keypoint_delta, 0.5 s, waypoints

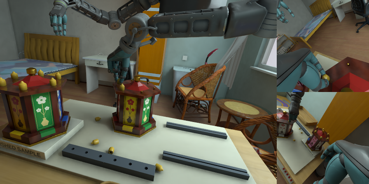R -412 -3 835, 0 100 0, 11 0 -99, 63, tips 15 8 124, 23 86 125, 6 86 126, -10 40 66. L -67 157 577, 0 100 0, 72 0 -69, 4, tips 15 -33 124, 16 -60 125, 6 -44 68, -10 -41 59. Base. Camera 1143, 3 34 94, 100 -8 0

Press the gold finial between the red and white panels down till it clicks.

R500500500 L500503500503500497496500503t500502500i500498500m500500500r500500499
